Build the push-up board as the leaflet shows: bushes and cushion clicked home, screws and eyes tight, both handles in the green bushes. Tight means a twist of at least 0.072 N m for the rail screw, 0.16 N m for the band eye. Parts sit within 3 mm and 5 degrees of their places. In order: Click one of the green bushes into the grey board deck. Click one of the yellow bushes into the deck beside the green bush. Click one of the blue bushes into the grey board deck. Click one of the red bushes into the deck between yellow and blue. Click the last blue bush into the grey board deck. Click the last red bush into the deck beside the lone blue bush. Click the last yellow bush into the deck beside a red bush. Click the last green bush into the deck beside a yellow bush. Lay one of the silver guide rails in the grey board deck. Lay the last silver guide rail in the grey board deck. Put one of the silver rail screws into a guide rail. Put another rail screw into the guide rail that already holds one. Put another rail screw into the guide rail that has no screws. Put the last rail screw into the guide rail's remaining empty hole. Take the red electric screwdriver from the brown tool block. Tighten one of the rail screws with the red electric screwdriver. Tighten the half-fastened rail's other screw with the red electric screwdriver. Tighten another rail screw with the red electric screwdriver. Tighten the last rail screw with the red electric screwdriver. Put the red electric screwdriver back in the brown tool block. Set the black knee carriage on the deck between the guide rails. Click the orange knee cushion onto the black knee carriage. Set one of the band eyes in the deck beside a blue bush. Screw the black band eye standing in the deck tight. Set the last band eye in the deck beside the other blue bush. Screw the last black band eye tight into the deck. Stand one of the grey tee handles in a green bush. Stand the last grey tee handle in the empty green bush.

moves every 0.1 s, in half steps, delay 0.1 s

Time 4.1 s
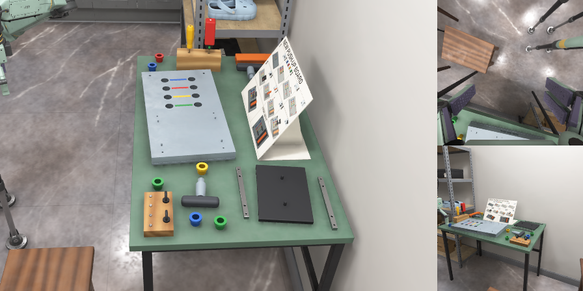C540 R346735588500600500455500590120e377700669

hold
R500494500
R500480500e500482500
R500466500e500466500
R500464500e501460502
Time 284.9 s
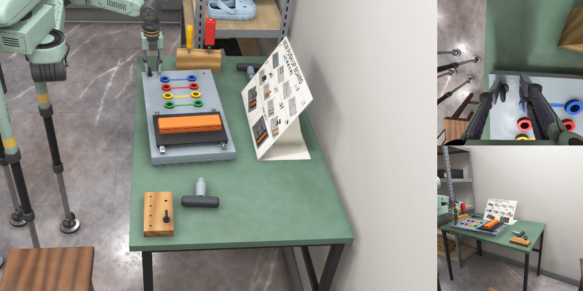C540 R452784706500600499597500525037e362713714

R537500479502472499500
R519500463502472499500e521492498
R498500454500472500500e505490496
R474502467500472500500e481492496
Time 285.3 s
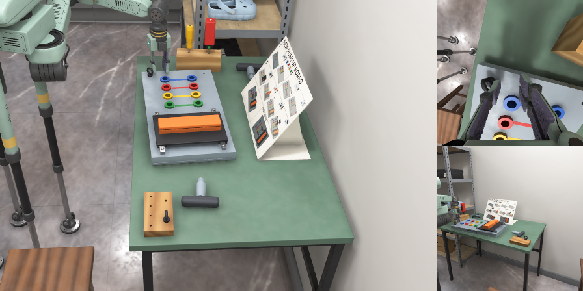C540 R459784703500600500590500543036e369712714

R458502488500472500500e459508501
R453502513500472500500e450526506
R458500531498470501500e453522503
R473504518498468501500
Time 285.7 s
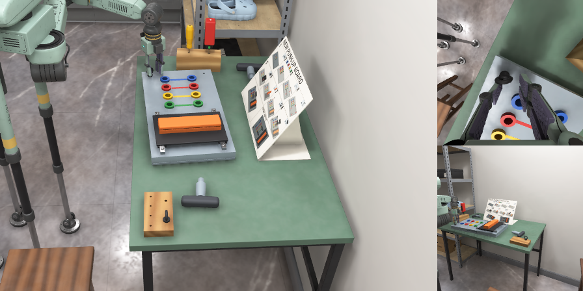C540 R452784700501600500580499560035e363713714

R489506491500466500500
R500506482500478500500
hold
R500500500500498500500
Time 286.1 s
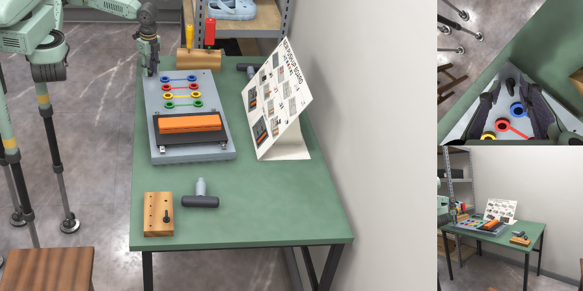C540 R449785700501600500565500576036e360713713

hold
hold
R498500501500500500464
hold
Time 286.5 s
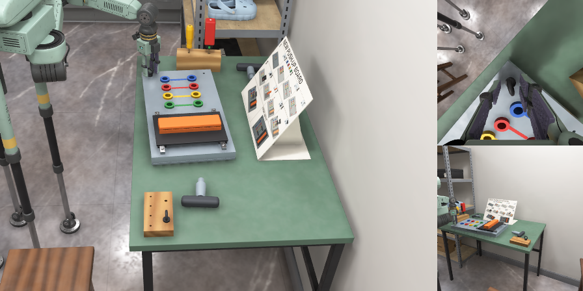C540 R449785700501600500565500576036e360713713

R500500500
hold
hold
hold
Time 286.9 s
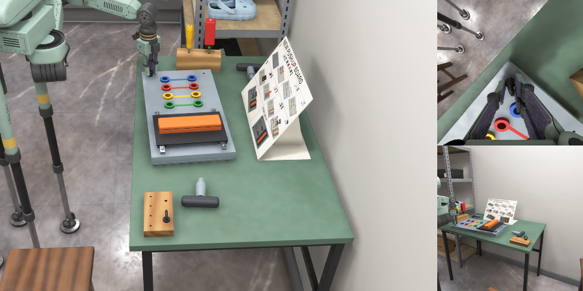C540 R449785700501600500565499576014e360713713

hold
hold
R497498500500508500500
R497500500500540500500
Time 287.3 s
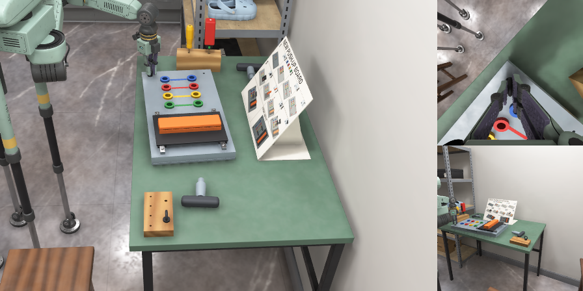C540 R449786700501600500565500576007e360713713

R499500498501572502500
R499500498501586502500
R499500498500580500500
R498500501500562500500
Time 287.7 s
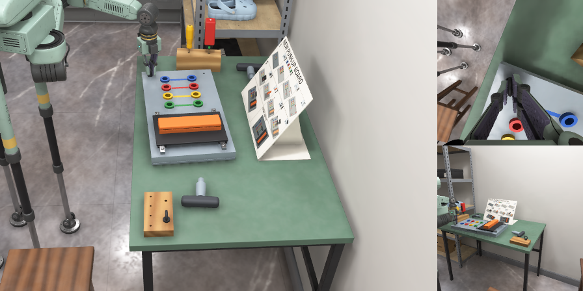C540 R449786700500600500589500545007e360716714

R498500501500546500500
R500500500500526500500
hold
hold
